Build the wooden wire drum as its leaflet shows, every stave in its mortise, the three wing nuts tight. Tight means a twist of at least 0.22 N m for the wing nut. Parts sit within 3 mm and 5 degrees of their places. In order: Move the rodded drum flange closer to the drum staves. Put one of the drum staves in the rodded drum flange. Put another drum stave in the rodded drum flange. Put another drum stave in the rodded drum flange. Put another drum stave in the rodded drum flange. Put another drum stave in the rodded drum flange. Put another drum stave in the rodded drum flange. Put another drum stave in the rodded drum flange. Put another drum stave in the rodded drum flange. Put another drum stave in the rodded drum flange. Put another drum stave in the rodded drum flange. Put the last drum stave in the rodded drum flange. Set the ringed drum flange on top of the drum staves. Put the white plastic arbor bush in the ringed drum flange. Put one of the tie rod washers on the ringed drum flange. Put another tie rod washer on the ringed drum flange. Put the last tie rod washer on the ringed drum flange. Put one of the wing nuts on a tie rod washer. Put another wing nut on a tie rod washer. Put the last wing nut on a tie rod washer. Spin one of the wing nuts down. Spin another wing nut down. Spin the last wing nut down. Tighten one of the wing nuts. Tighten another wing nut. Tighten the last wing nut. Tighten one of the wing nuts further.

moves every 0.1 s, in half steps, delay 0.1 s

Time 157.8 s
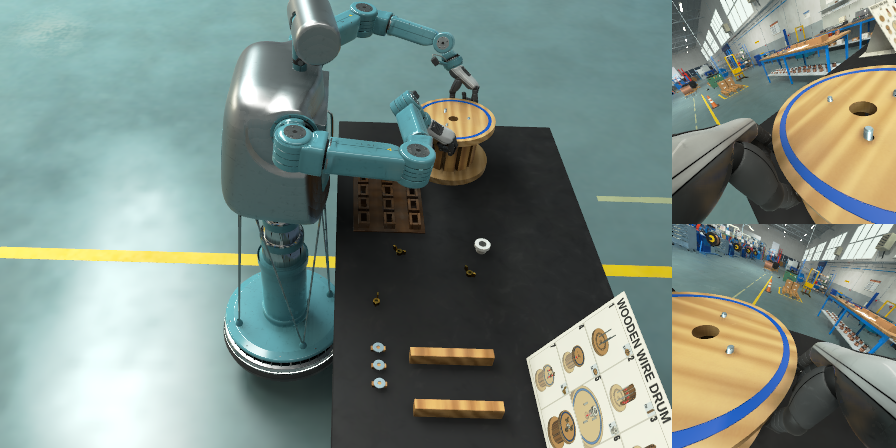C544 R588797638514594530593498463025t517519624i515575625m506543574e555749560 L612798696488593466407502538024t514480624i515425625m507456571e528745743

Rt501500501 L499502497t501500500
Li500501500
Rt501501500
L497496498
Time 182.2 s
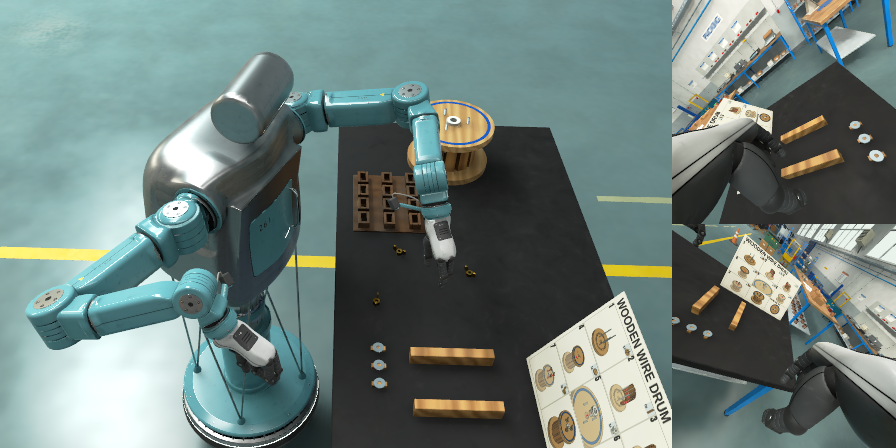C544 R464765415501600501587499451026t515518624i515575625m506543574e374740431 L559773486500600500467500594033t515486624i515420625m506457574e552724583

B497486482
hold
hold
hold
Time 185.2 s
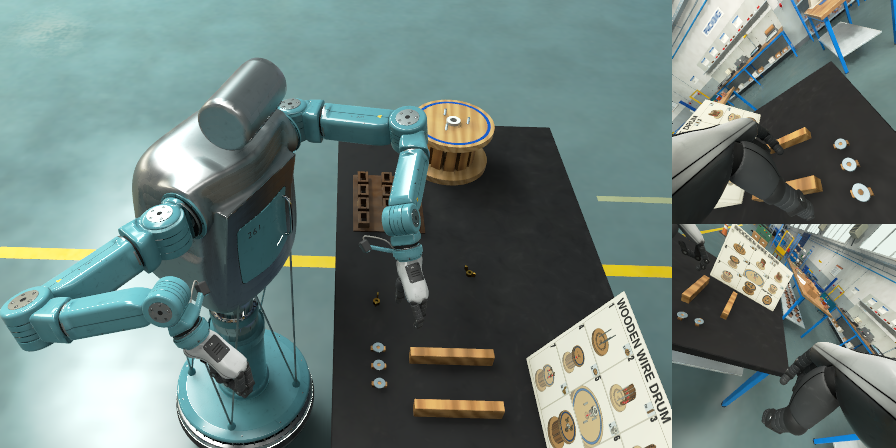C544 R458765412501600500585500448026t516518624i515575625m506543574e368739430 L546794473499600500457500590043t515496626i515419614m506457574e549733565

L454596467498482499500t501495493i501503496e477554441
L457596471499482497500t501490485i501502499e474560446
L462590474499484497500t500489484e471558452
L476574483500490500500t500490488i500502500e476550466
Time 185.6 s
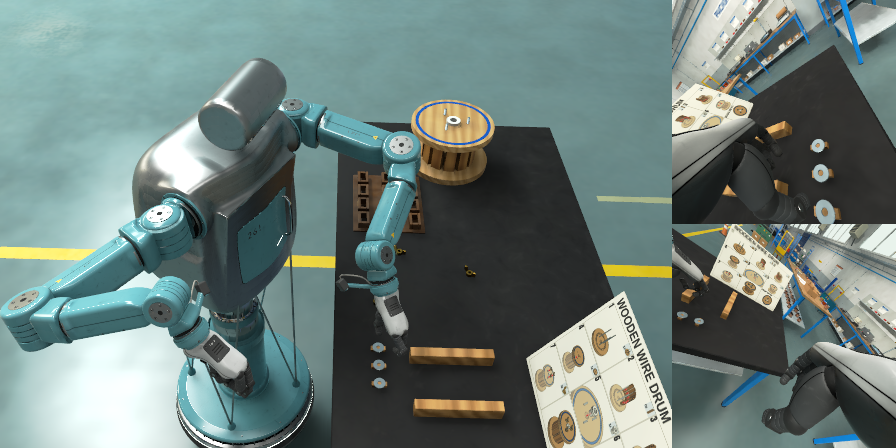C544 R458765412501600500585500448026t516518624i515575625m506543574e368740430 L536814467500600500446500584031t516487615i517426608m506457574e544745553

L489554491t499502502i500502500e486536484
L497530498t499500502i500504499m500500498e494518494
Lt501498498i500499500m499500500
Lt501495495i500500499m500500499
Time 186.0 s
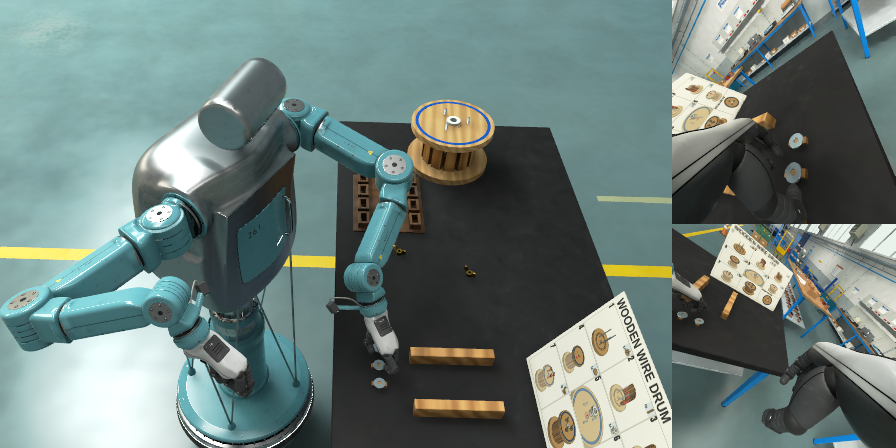C544 R458765412501600500585500448026t515518624i515575625m506543574e368740430 L534824465500600500443500582026t515484611i517429607m506457573e542750551

Lt501494496i501503499m500500497
Lt500498499i500499500m500500501
L501506498500498500500
L501518498
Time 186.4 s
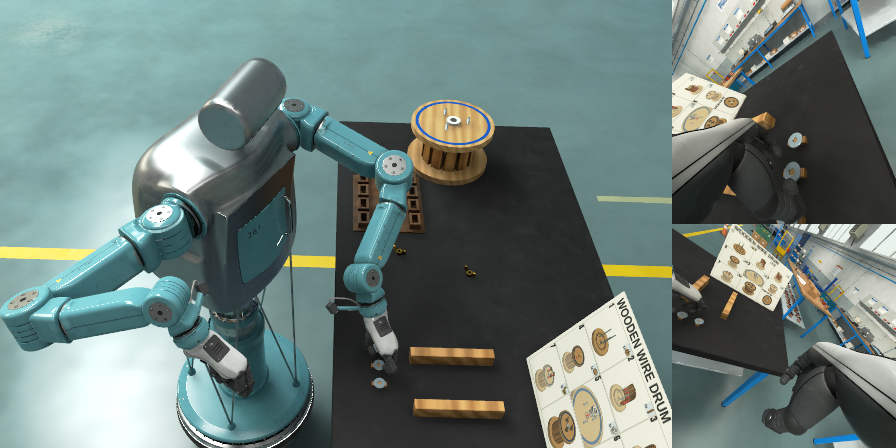C544 R458765412501600500585500448026t515518624i515575625m506543574e368740430 L534823465500600500443500582020t516478606i517430607m506457572e542749551

L501524498
L502518501
L500510500
hold
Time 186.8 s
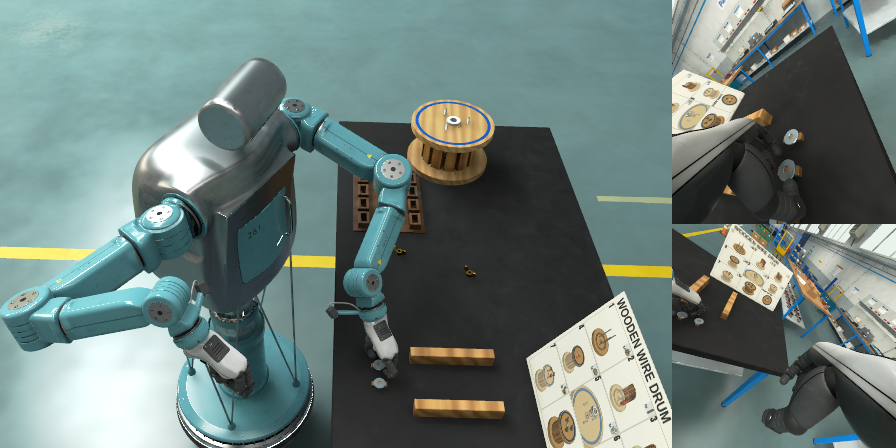C544 R458765412501600500585500448026t515518624i515575625m506543574e368740430 L534827465500600500443500582022t516479606i517427607m506457575e541752550

hold
hold
Lt501495500i500504501
hold
Li501505500
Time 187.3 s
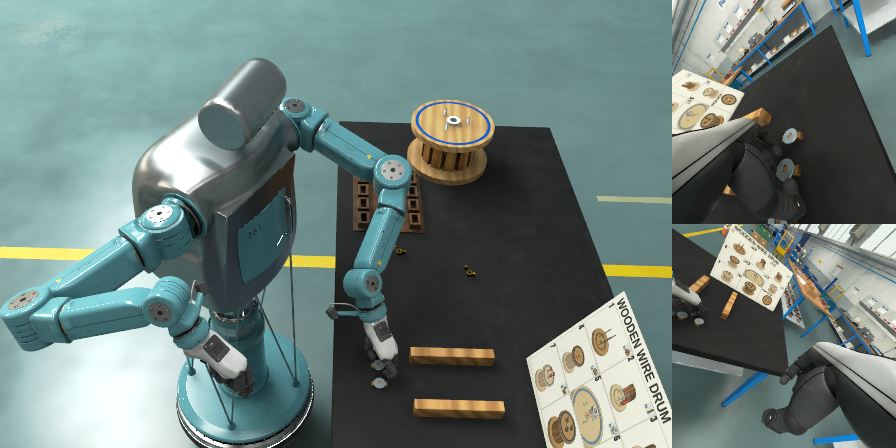C544 R458765412501600500585500448026t515518624i515575625m506543574e368740430 L534828465500600500443500582017t517476607i517430608m506457575e541752550

Li500505500
Lt500499500i500505500
Lt500498500i500505500
Lt500497500i501505500
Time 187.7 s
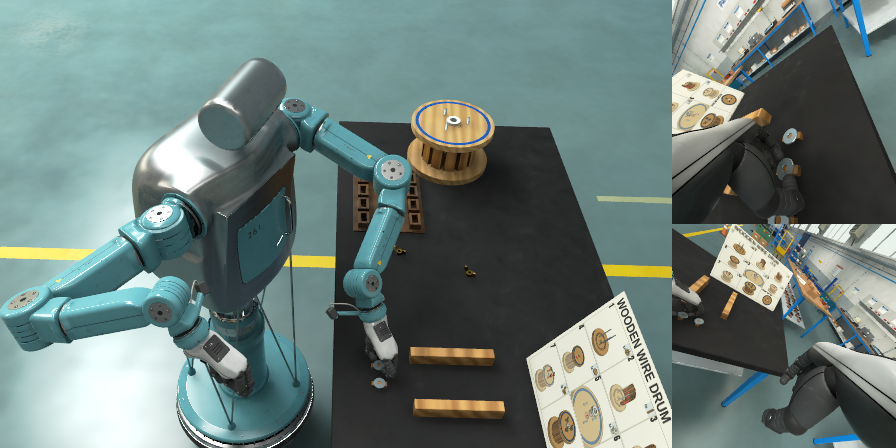C544 R458765412501600500585500448026t516518624i515575625m506543574e368740430 L534828465500600500443500582012t517473607i517435608m506457574e541752550

Lt500501499i500501499
Lt500499499i500503498m500500498
Lt500498499m500500497
L500488500t501496499i501503499m500500497
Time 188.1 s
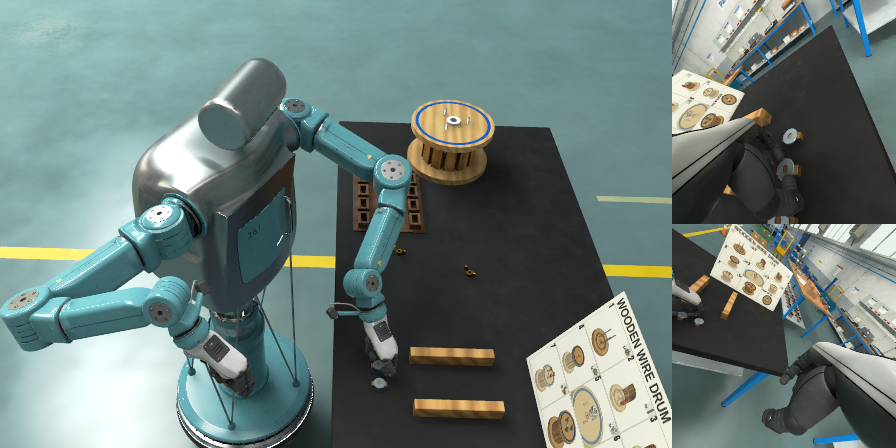C544 R458765412501600500585500448026t515518624i515575625m506543574e368740430 L534827465500600500443500582011t517473606i518436607m506457573e541752550

L500468500i501504499m500500497
L500440500t500496499m500500497
L500418500i501505498m500500497e510446506
L500402500m500500497e509434505
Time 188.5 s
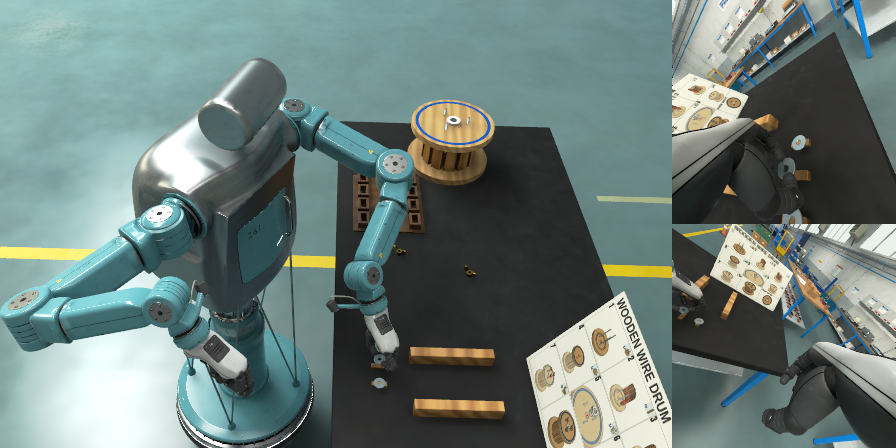C544 R458765412501600500585500448026t516518624i515575625m506543574e368740430 L534816465500600500443500582010t518472607i518436608m506457569e543746551

L500394500
L500394500t500496498m500500497
L500396500
L500412500i500505499m500500497e499448509
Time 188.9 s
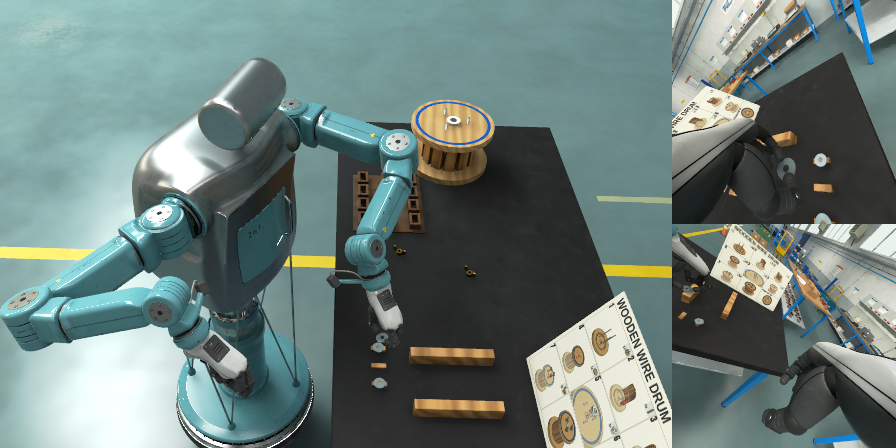C544 R458765412501600500585500448026t515518624i515575625m506543574e368739430 L534797465500600500443500582010t518472607i518436608m506457566e544736553

L500432500e497458505
L500458500
Lt500496497m500499499
L500496500
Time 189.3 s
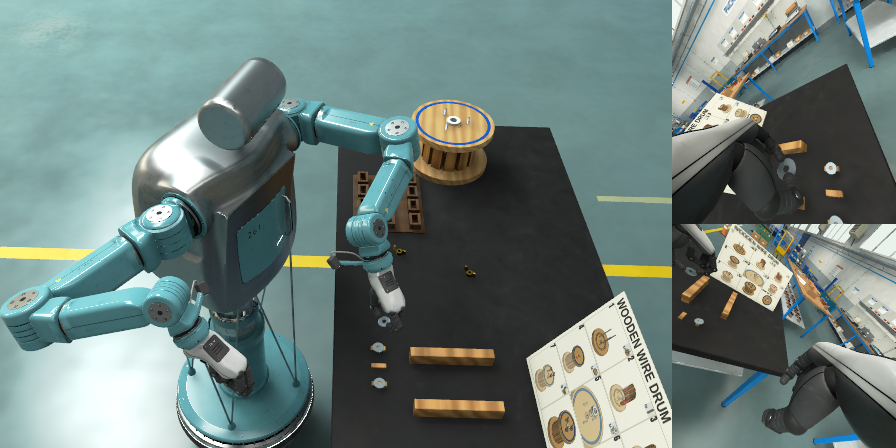C544 R458765412501600500585500448026t516518624i515575625m506543574e368739430 L534785465500600500443500582010t518472607i518437608m506456564e543727554

hold
hold
B500502503
B502508510
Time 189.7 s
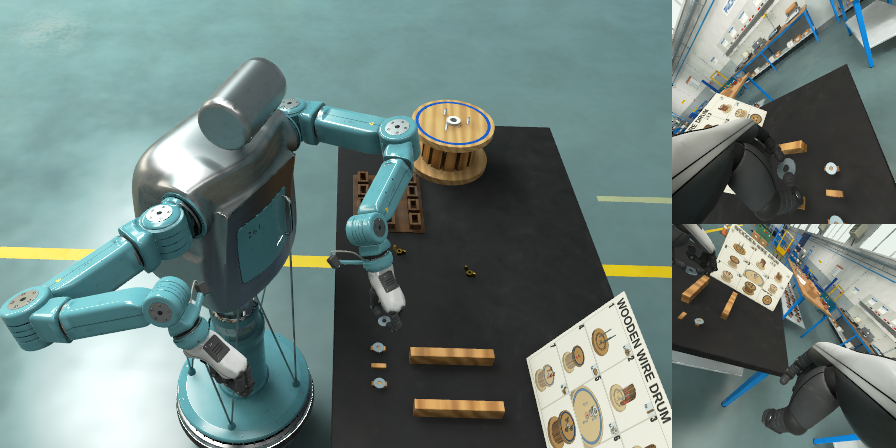C544 R458765412501600500585500448026t515518624i515575625m506543574e368739430 L534784465500600500443500582010t518472607i518436609m506456563e543727554

B503517521
B505526533
B506534544
B507541553
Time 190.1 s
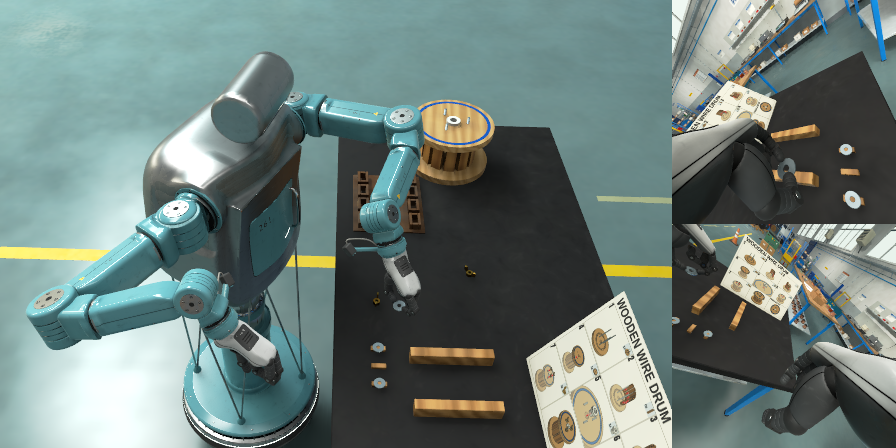C544 R474765421501600501589500455026t515518624i515575625m506543574e379739432 L546784479500600500436500577010t518472607i518436609m506456563e547727566

L502500501 B507548560
B508553567
B508556572
B508559575
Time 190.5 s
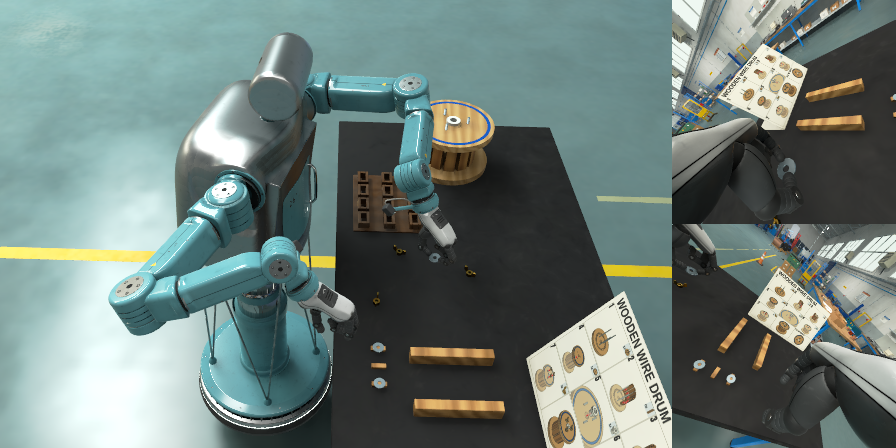C544 R516765453500600501597500475026t515518624i515575625m506543574e425739444 L574785526500600500421500561010t518472607i518436609m506456563e556727614

B508560577
B508560577
B508559575
B508556572
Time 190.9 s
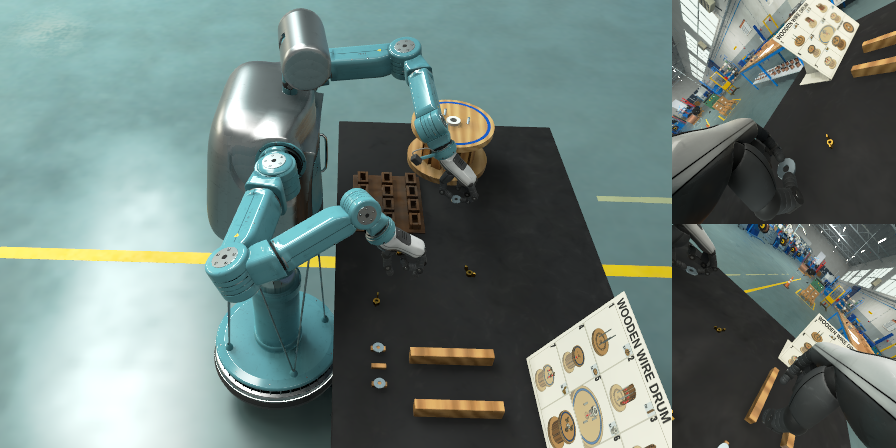C544 R548765491500600501600500496026t516518624i515575625m506543574e456739460 L589785574500600500410500544010t518472607i518436609m506456563e554727651

B507552567
B507547560
B507540552
B506533543
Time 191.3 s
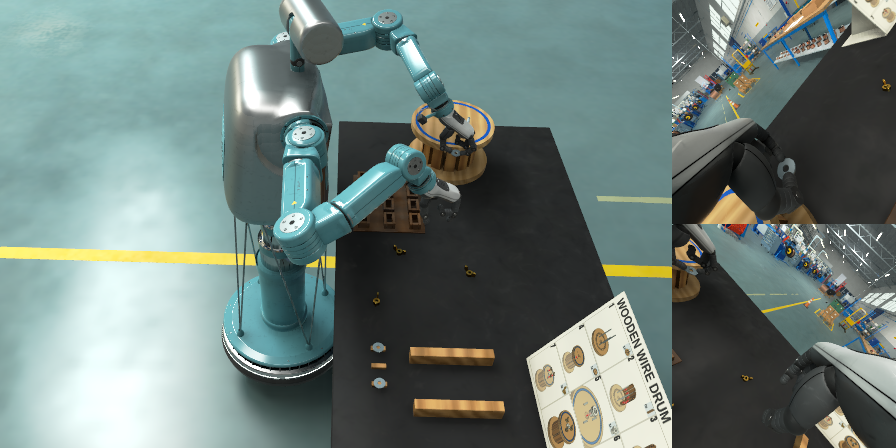C544 R570765533500600500599500516026t516518624i515575625m506543574e487739485 L594784623500600500403500525010t518472607i518436609m506456563e545727693

B504525532
B503516521
B502508510
hold
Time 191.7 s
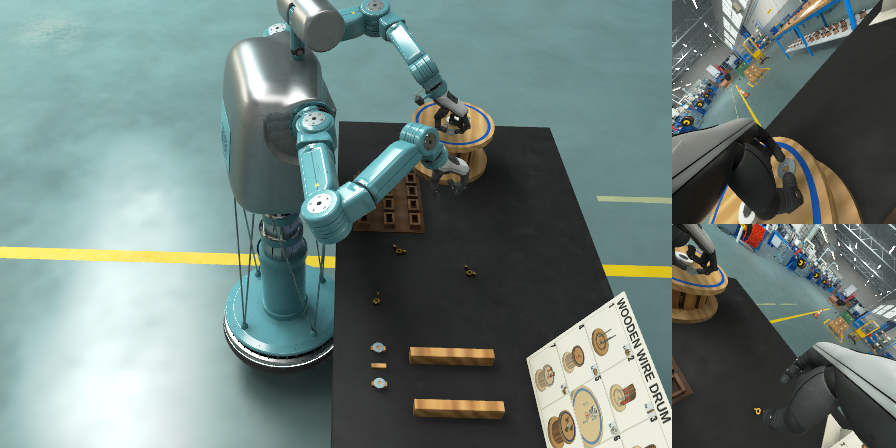C544 R578765553500600500597500524026t516518624i515575625m506543574e502739501 L594784644500600500401500517010t518472607i518436609m506456563e536727714

hold
hold
hold
hold
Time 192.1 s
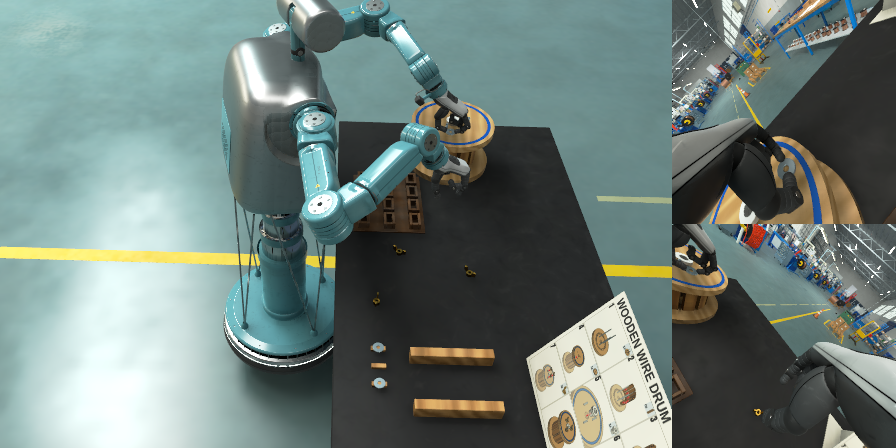C544 R578765552500600501597500524026t515518624i515575625m506543574e502739501 L594784644500600500401500517010t518472607i518436609m506456563e536727713

Lt499497498m500499500
hold
hold
L501498517500504500500
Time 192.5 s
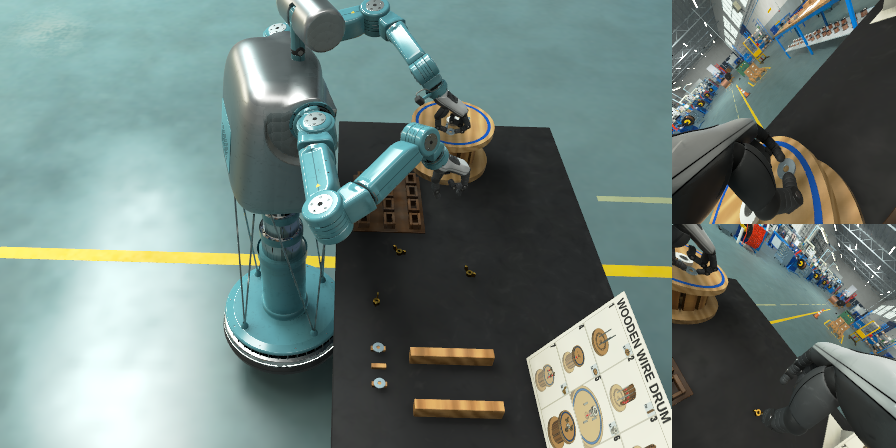C544 R578765552500600501597500524026t516518624i515575625m506543574e502739501 L594784644500600500401500517011t518472607i518436609m506455563e536727713

L501494536500508500500
L500490554500510500500
L500490561500512500500
L500492554500512500500
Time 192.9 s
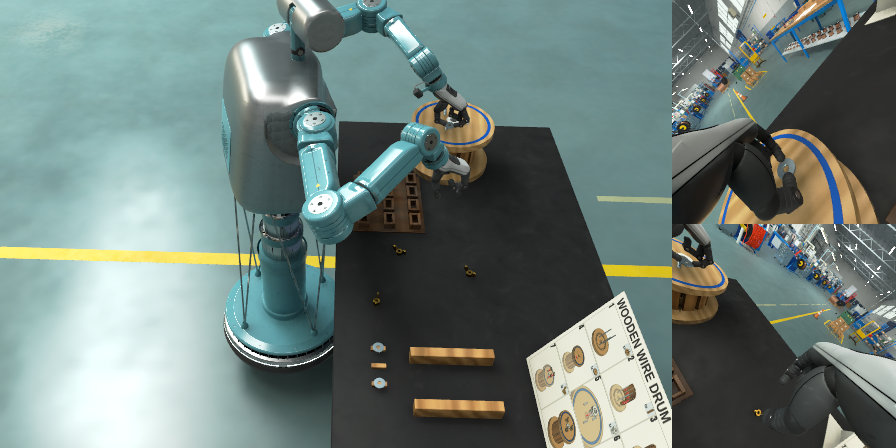C544 R578765552500600501597500524026t516518624i515575625m506543574e502739501 L594783654500600500403500523011t518472607i518436609m506455563e533727723

L499494539499510502500
L501496522
hold
hold
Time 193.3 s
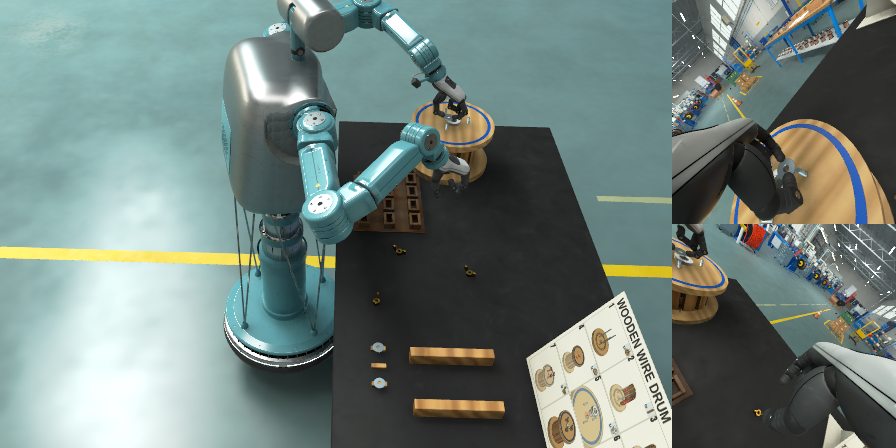C544 R578765552500600501597500524026t515518624i515575625m506543574e502739501 L594782659500600500404500528011t518472607i518436609m506455563e531728728

hold
L499508494495500504500
L497516489488500509500
L496518491
L499512497e500502500
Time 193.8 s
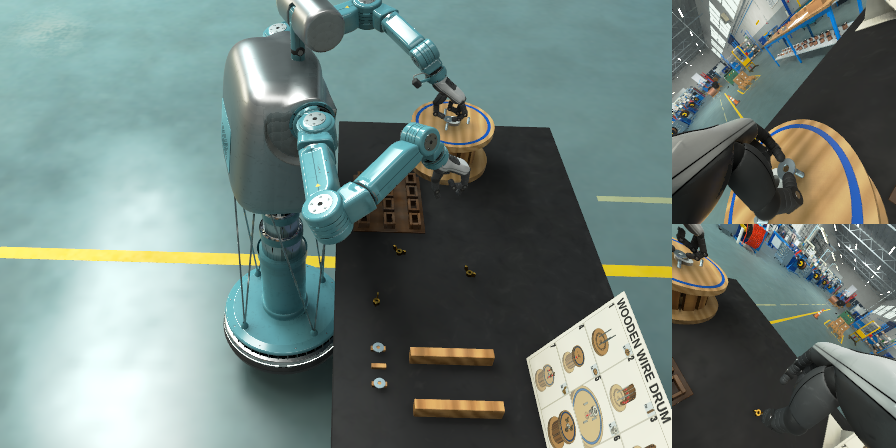C544 R578765552500600501597500524026t516518624i515575625m506543574e502739501 L593784657496600495404497528011t518472607i518436609m506455563e531730728

L498508499
L500508500
L500508500
L500506500
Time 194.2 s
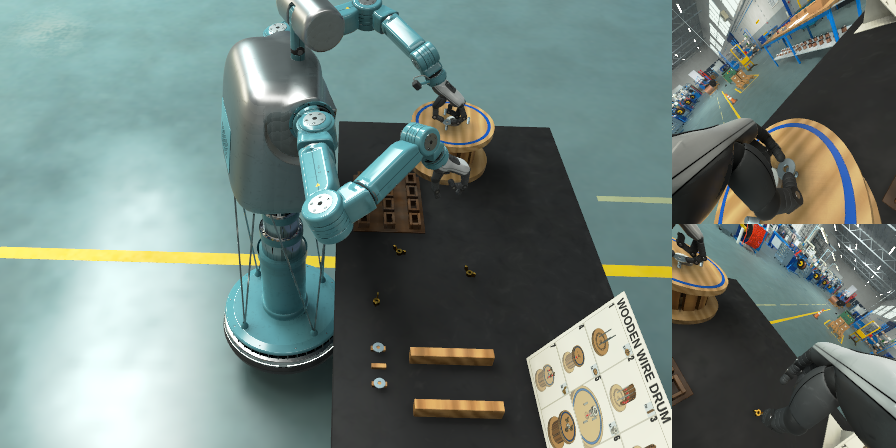C544 R578765552500600501597500524026t515518624i515575625m506543574e502739501 L593786657496600494404497528011t518472607i518436609m506455563e531730728

L500508500
L500510500
L500516500
L500520500
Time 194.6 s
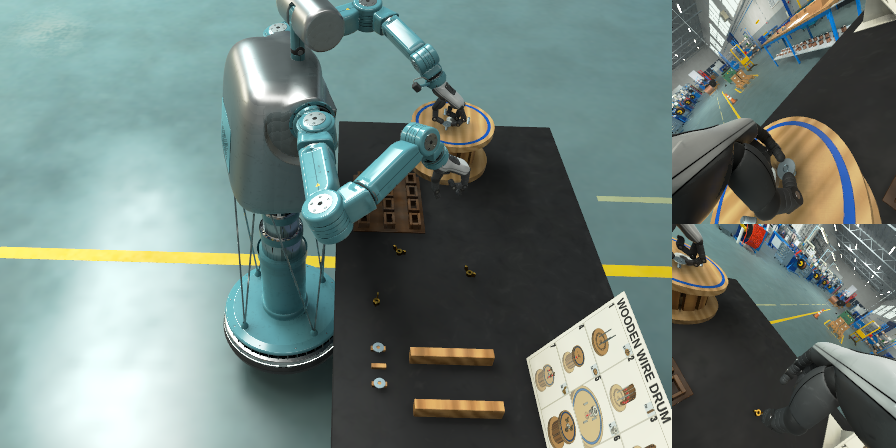C544 R578765552500600501597500524026t515518624i515575625m506543574e502739501 L593788657496600494404498528011t518472607i518436609m506455563e531732728

L500520500
L500514500
L500508500
hold
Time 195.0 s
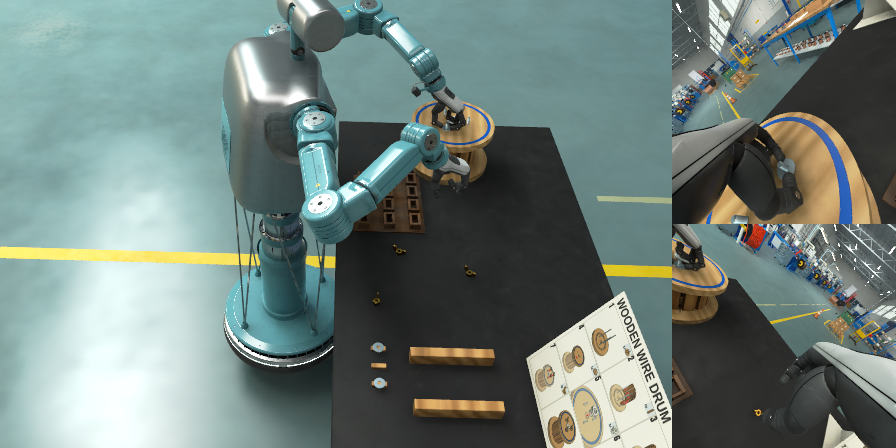C544 R578765552500600501597500524026t515518624i515575625m506543574e502739501 L593791657496600494404497528011t518472607i518436609m506455563e531733728

hold
hold
Lt499498499i500503499
Lt501500500i500501500
Lt500501500i500499500
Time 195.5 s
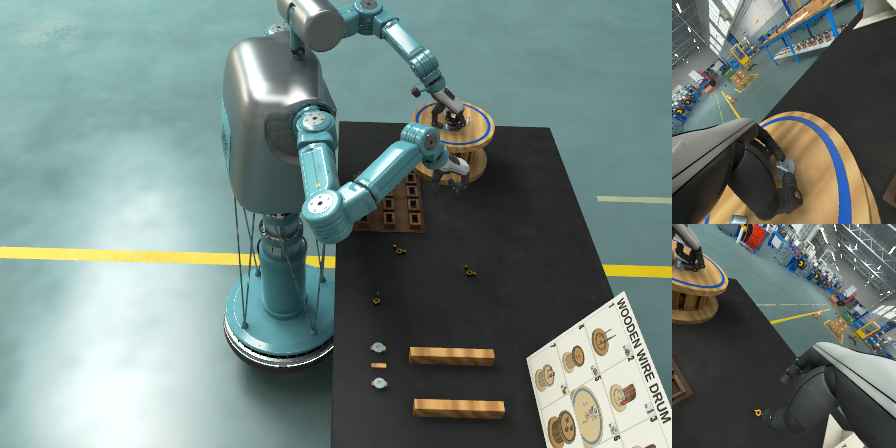C544 R578765552500600501597500524026t516518624i515575625m506543574e502739501 L593792657496600494404497528011t518472607i517436609m506455563e531734728

Lt500502500i500498500
Lt500503500i500497499
Lt499504500i499495500m500500501
Lt499505500i499494500m500501505
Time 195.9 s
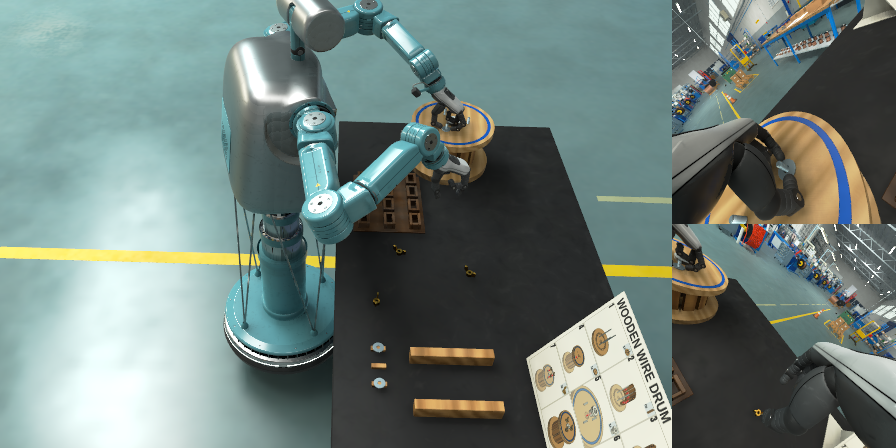C544 R578765552500600501597500524026t516518624i515575625m506543574e502739501 L593792657496600494404497528016t518475607i517433608m506455563e531733728

Lt499503499m500502507
Li500498499m500502508
Lm500500506
L500492500
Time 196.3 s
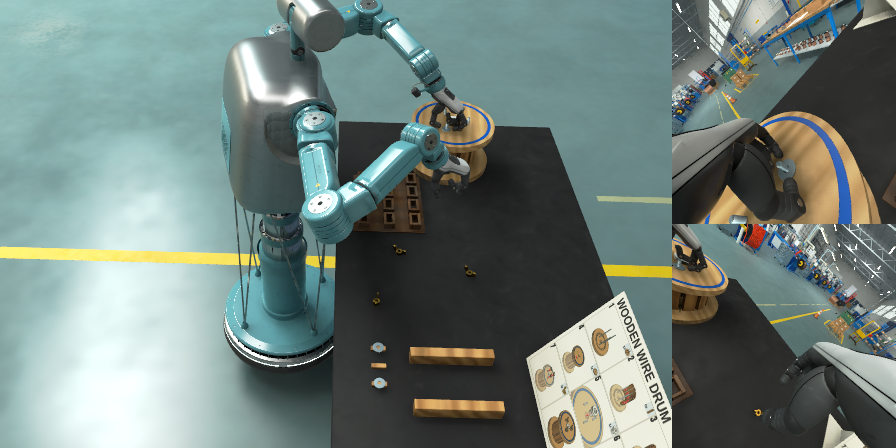C544 R578765552500600501597500524026t516518624i515575625m506543574e502739501 L593792657496600494404497528020t517478606i517429608m506457571e531733728

L500478500
L500462500m500500501
L498452499
L500452500
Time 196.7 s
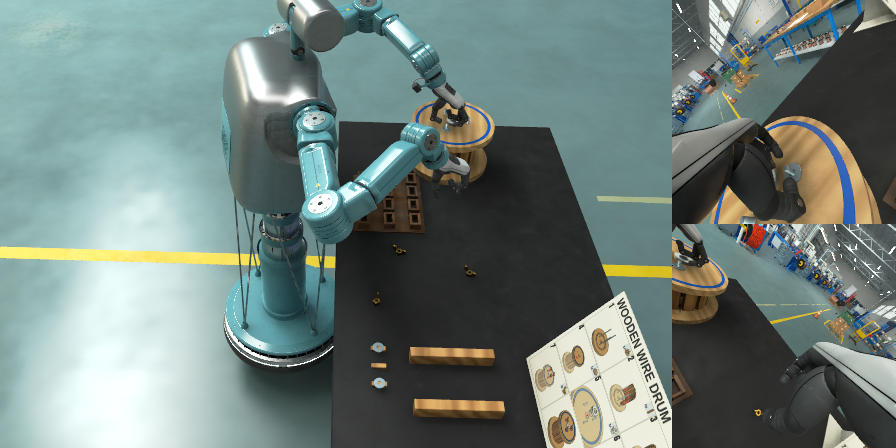C544 R578765552500600501597500524026t516518624i515575625m506543574e502739501 L593785657496600494404498528020t517478606i517429608m506456574e531730728

L500462500e496472500
L500474500499500502500e498482499
Le497490501
L500496500
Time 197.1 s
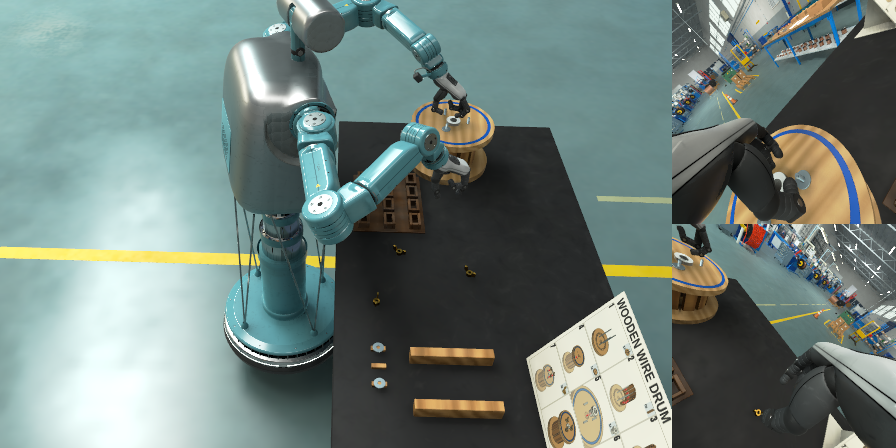C544 R578765552500600501597500524026t515518624i515575625m506543574e502740501 L593779657495600494404497528020t517478606i517429608m506456574e530727728

hold
hold
hold
hold
